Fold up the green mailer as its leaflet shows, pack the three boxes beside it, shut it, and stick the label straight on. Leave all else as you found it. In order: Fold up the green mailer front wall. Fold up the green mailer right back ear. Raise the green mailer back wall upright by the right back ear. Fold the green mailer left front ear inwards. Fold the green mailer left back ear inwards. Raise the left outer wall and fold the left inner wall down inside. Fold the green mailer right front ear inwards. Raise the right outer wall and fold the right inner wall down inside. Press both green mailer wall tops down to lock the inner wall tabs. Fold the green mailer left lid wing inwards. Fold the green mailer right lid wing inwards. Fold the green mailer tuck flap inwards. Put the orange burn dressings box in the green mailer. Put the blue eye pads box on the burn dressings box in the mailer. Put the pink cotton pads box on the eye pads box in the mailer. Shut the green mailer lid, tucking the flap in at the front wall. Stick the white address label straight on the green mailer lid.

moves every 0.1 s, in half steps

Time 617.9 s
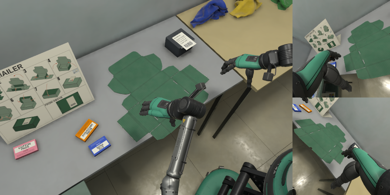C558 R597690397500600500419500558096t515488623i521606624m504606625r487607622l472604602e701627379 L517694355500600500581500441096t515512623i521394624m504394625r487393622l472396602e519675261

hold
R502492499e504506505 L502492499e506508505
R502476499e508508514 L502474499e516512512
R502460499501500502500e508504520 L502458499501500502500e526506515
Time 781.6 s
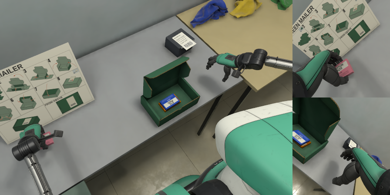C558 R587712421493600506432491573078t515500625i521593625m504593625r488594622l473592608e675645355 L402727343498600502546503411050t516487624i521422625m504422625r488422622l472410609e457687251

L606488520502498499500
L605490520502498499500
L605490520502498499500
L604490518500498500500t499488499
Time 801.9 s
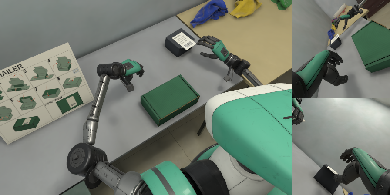C558 R577717464430542558460410517056t515512624i521582625m504582625r487582621l473585609e646702357 L492714412503598517427514433047t515484624i521423625m504423625r488422622l472420609e458678307

R499500502t500503501i500498501m500498500r500498500l500497500 L523496480505496490500t500498500i500502500m500502500r500502500l500502500
R499502502t500508501i500492501m500492500r500492500l500492500 L546492459511492480500t500492500i500508500m500508500r500508500l500508500
Rt500512500i500488500m500488500r500488500l500488500 L552488451512490478500t500488500i500512500m500512500r500512500l500512500
Rt500504499i500498499m500498499r500494500l500495500 L554488450512490478500t500489500i500512500m500512500r500512500l500512500
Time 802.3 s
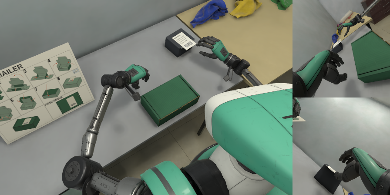C558 R576717465430542558460410517041t515519625i521574626m504575626r487575621l473576609e645702358 L500712405513596524433526431032t515477624i521430625m504430626r488429622l472428609e455682298

Rt501516497i500492498m500496499r500495500l500496500 L554490452512490478500t500490500i500512500m500512500r500512500l500512500
Rt500502500i500497500m500496500 L551492455510490478500t500490500i500505500m500506500r500505500l500505500
Rt499501501m500496501 L531496472506494486500t500497500i500506500m500505500r500505500l500505500
Rt500504500i500498500m500499500 L510498491t500496500i500503500r500503500
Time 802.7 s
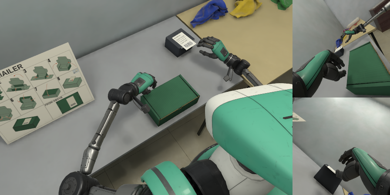C558 R576717465430542558460410517030t515525624i521570625m504570626r487570621l473572609e645702358 L510710396525591532443541429010t515466624i521442626m504442626r487441622l472439609e454686287

Rt501518495i500491498m500496498 Lt500497499i500503499m500502499
Rt500498500i500500501m500499500 L501500502t501490497i500505498m500503498
R499502502t499496502i500501501m500499501r500498500l500497500 Lt500499500i500501500m500501500
R489516512i500500501m500497501r500496500l500495500 Lt500496499i500502500m500501500
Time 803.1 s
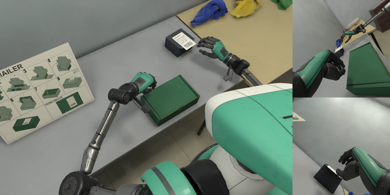C558 R576718465430542558460410517024t515529624i521567626m504568625r487569621l473571609e645702358 L510710396526591532443541429001t516461623i521445625m504444625r488442622l472440609e454686287

R480532523t500504499i500497499m500499499 Lt500493498i500504499m500502500
R476538530t500501500i500498500m500498500r500499500l500499500 Lt499502501i500498500m500499500
R478532530t500499500m500498500r500499500l500499500 Li500497501
R480518523
